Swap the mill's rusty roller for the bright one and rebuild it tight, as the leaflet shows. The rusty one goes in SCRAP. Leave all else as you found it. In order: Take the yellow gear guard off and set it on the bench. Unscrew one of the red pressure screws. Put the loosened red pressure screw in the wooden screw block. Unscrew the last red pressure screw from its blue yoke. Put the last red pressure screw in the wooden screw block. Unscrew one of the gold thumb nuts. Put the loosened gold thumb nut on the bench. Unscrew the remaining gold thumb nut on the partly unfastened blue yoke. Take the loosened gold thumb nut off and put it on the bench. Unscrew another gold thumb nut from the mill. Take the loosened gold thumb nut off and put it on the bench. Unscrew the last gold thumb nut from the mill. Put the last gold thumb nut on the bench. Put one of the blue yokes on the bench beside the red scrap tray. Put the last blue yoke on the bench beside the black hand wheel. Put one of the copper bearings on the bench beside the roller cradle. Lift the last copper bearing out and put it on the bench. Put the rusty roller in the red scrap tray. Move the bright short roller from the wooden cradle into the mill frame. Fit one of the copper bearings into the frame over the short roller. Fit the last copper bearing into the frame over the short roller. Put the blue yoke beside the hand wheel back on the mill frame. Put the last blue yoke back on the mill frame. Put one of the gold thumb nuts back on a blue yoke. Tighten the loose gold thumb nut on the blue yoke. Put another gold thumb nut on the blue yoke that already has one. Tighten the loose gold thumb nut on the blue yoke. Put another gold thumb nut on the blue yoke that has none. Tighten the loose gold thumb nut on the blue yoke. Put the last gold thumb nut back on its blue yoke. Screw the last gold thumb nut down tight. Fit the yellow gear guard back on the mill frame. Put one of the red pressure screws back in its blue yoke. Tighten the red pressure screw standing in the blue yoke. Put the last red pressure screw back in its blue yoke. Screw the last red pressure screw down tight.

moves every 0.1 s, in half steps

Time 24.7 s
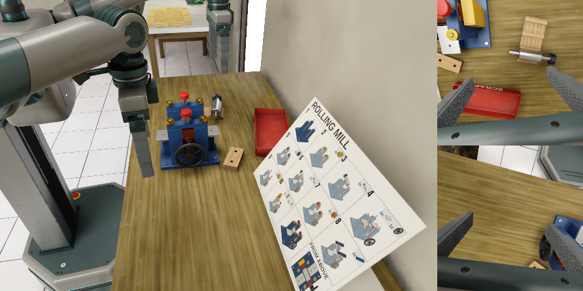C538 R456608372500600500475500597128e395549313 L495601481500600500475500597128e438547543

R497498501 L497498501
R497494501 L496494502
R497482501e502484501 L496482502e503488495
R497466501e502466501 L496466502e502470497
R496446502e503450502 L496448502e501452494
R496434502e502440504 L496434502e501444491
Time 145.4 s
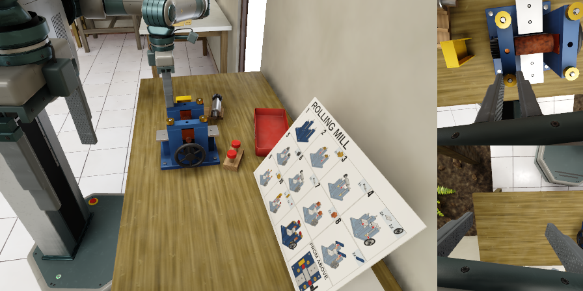C538 R442579327500600500501500600128e368520286 L457618446500600500529500404022e474562528

L497498501500352500500
L497498501500352500500
L497498501500352500500
L497498501500352500500
L499498502500352500500
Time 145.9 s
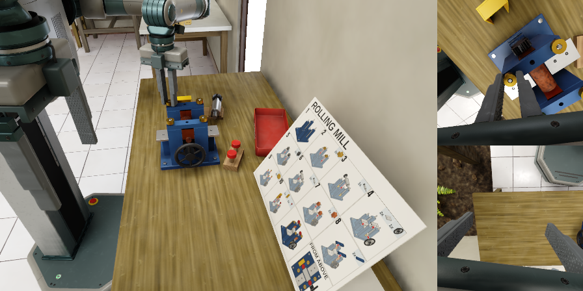C538 R442579327500600500501500600128e368520286 L457618446500600500597500477022e474562528

L499498502500352500500
L499498502500352500500
L499498502500352500500
L499498502500352500500
L499498502500352500500
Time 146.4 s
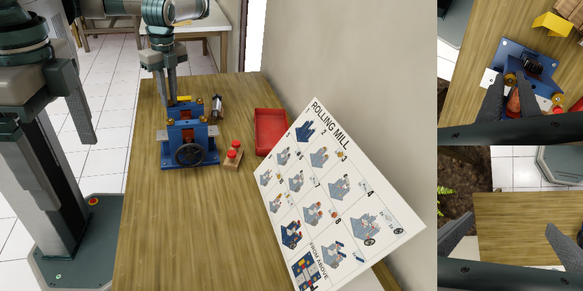C538 R442579327500600500501500600128e368520286 L457618446500600500569500573022e474562528

L499498502500352500500
L499498502500352500500
L499498502500352500500
L499498502500352500500
L499498502500352500500
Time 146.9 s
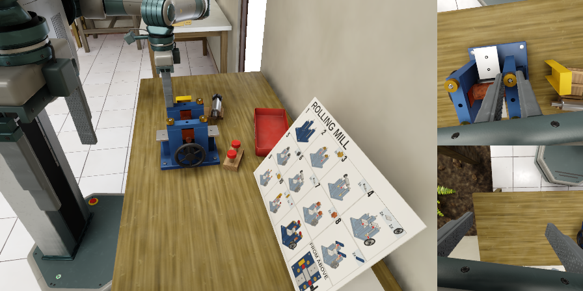C538 R442579327500600500501500600128e368520286 L457618446500600500472500596022e474563528

L499498502500358500500e501492498
L499498502500398500500
L499498502500442500500
hold
hold
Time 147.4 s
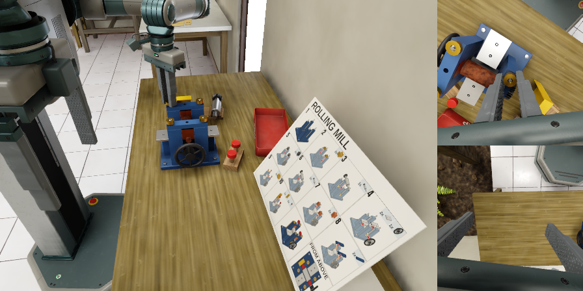C538 R442579327500600500501500600128e368520286 L457618446500600500425500566022e475561528

hold
hold
L499498502500546500510
L499498502500592500509
L499498502500630500500
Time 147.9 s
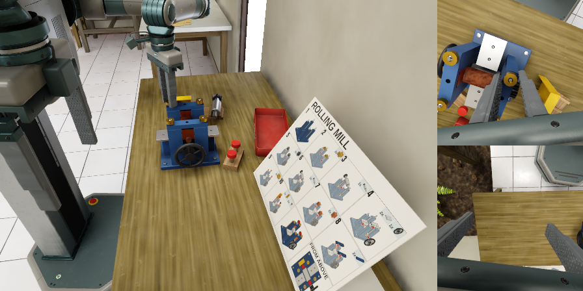C538 R442579327500600500501500600128e368520286 L458618445500600500439500579031e475561528

L496500502500642500500
L496500502500644500500
L496498502500646500500
L499498502500646500500
L499498502500646500500
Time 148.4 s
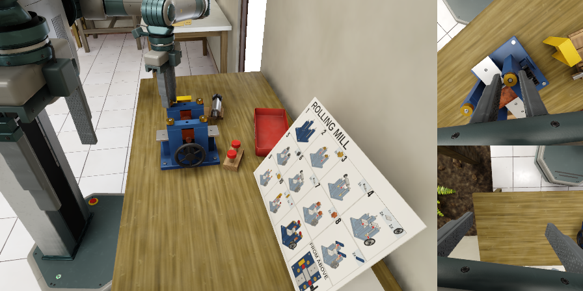C538 R442579327500600500501500600128e368520286 L457618445500600500544500590031e475562528

L499498502500646500500
L498498503500646500500
L496498502500646500500
L496500502500646500500
L497500501500646500500
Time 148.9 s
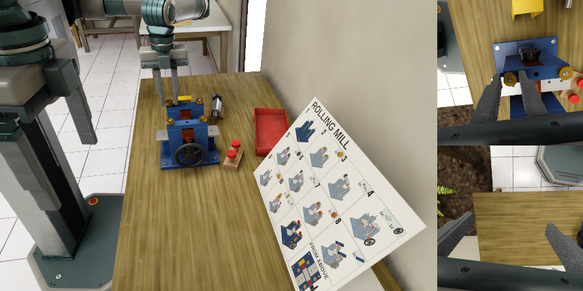C538 R442579327500600500501500600128e368520286 L457618446500600500598500518031e475562528

L499498502500646500500
L499498502500644500500
L498498503500644500500
L498498503498646499500
L498498503498646499500
